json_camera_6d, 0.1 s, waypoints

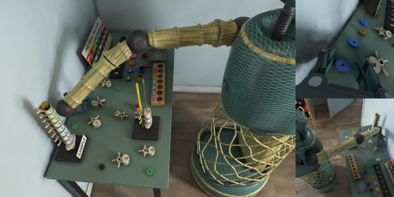R -410 47 1339, -1 -1 100, 99 -13 1, 61. Base. Camera 1063, -7 -64 -77
{"arm": {"position": [-0.410, 0.047, 1.339], "rotation": [-0.132, -0.991, -0.008, 0.991, -0.132, 0.007], "gripper": 0.061}, "base": [0.000, 0.000, 0.000]}

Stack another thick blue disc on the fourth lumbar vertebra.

{"arm": {"position": [-0.410, 0.046, 1.339], "rotation": [-0.139, -0.990, -0.009, 0.990, -0.139, 0.016], "gripper": 0.036}, "base": [0.000, 0.000, 0.001]}
